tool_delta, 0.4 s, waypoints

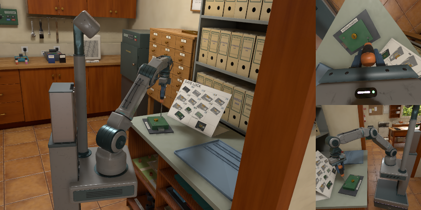R 70 541 1685, 0 100 0, 23 0 97, 32. Base. Camera 750, 2 35 94, 100 -7 0

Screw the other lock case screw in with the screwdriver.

R501499508500500488490 B500500500
